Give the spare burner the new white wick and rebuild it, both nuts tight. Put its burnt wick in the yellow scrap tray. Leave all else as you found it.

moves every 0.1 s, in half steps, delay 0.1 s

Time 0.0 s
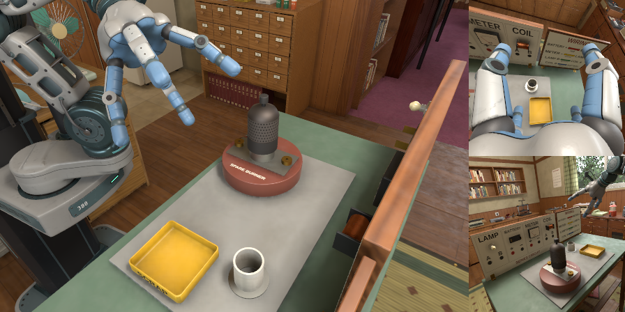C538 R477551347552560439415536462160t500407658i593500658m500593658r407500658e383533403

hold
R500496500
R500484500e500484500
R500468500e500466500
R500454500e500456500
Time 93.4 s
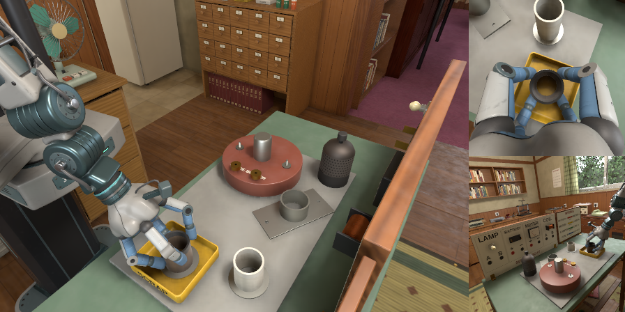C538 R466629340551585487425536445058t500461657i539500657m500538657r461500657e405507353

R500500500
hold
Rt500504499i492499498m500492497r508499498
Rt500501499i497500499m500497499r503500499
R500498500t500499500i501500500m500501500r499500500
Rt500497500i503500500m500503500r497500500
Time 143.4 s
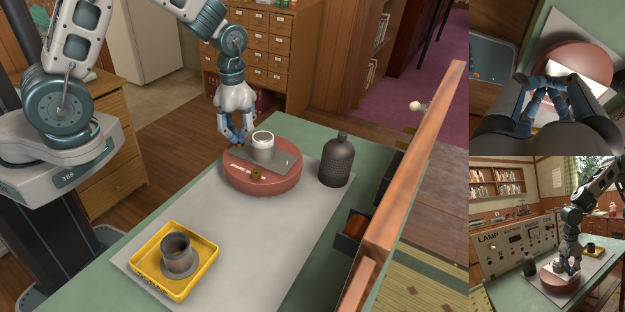C538 R500619423507600495569491428007t500487658i512500658m500513658r486500658e446509398

R500500500491382504500
R501500502491380504500
R500500500490382507500
R499500498490382507500
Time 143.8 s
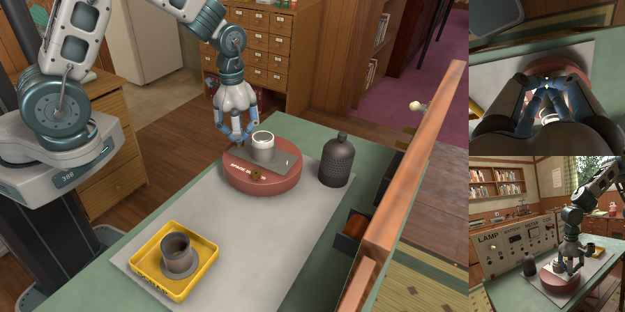C538 R500619423508600495599493508007t500487658i512500658m500513658r487500658e445510398

R500502500492380506500
R500502500491380504500
R500500500491382504500e496508493
R500500500489382505500
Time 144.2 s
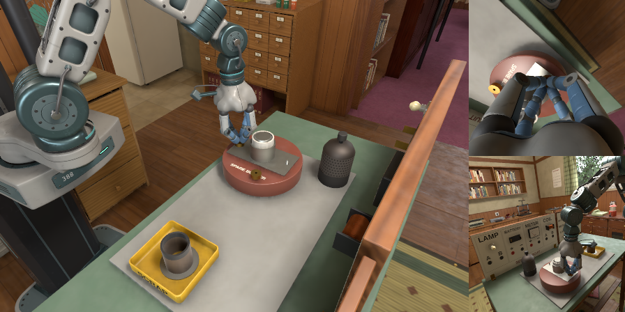C538 R500619423507600495557500583007t500487658i512500658m500513658r487500658e445510397

R499500498490382507500
R500500500490382507500
R500500500491380504500
R500500500491380504500
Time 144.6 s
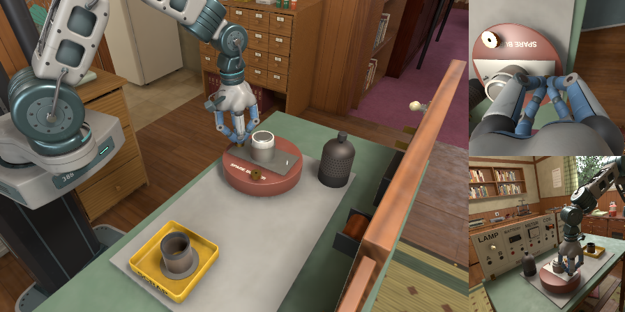C538 R500619423507600495473507596007t500487658i512500658m500513658r487500658e445512396

R500506500492396506500
R500522500495440503500
R500530500500496500500
R499530498505556497500
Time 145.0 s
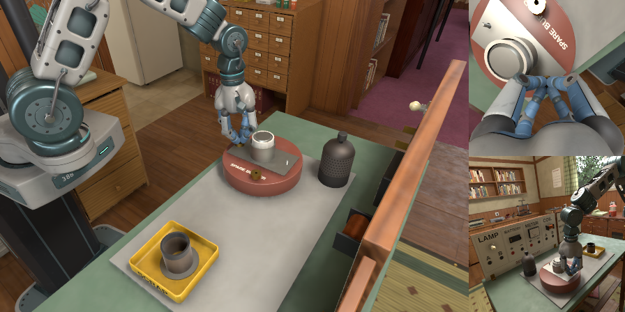C538 R500620423507600495417509555007t500487658i512500657m500513657r487500658e445512396

R500530500507600496500i501500501
R499530498509618496500r501500499
R501530497509620496500m500500501
R501530497510622497500
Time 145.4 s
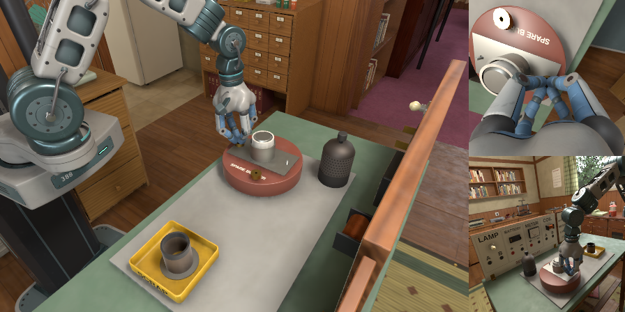C538 R500620423508600495462508592007t500487657i513500657m500513657r487500658e446512397

R499530498512622496500e509510500
R499530498511622495500t500500501
R499530498509622496500
R502530499509622496500
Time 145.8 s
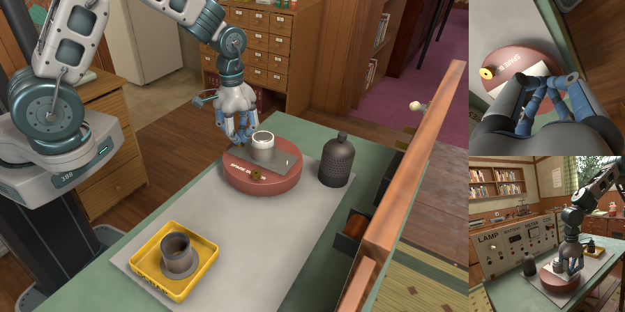C538 R500620423508600495547500588007t500487657i512500656m500513658r486500658e446512397

R502530499509622496500i501500502
R502530499509624496500
R503528496509624496500r504500499
R503528496509624496500m500497499
